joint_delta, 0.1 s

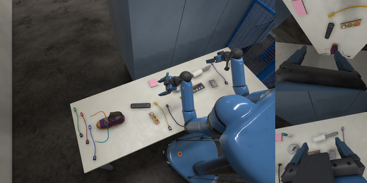R joints 1 14 119 3 -98 -3, 589 -217 273, 57 4 -82, 6 -100 0, 94. L joints -9 8 125 -39 -111 61, 493 280 274, 32 54 -78, -93 34 -14, 94. Torso joints 801. Base. Camera -3 590 1250, 47 -13 -87, -33 -94 -4

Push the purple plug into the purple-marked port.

R500498505500499500500 L500498504500499499500 B517493518
